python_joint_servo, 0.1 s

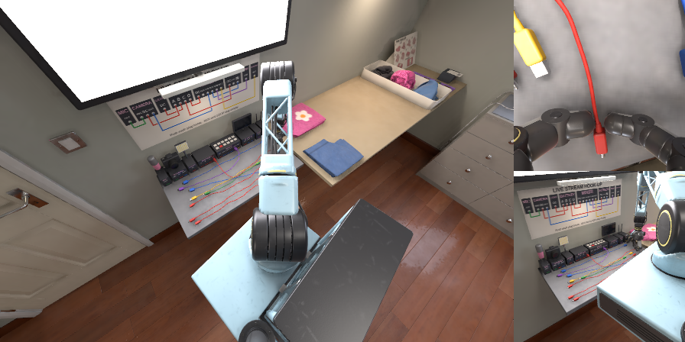R joints 47 67 -6 82 12 30 -25, 532 -591 4, 2 -1 -100, 82 -57 2, 9, tips 0 -17 158, 30 121 161, 0 15 160, -30 121 160. Torso joints 632. Base. Camera -9 151 994, 41 -42 -81, -72 -69 0
arm.servo_j([0.828, 1.162, -0.107, 1.438, 0.203, 0.532, -0.438])
arm.gripper.move(0.009)
arm.move_thumb(0.000, -0.017, 0.158)
arm.move_index(0.030, 0.121, 0.161)
arm.move_middle(0.000, 0.015, 0.160)
arm.move_ring(-0.030, 0.121, 0.160)
torso.move(0.632)
base.move(0.000, 0.000, 0.000)

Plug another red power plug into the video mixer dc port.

arm.servo_j([0.829, 1.164, -0.108, 1.434, 0.205, 0.533, -0.434])
arm.gripper.move(0.007)
arm.move_thumb(0.000, -0.015, 0.158)
arm.move_index(0.030, 0.125, 0.156)
arm.move_middle(0.000, 0.012, 0.160)
arm.move_ring(-0.030, 0.127, 0.155)
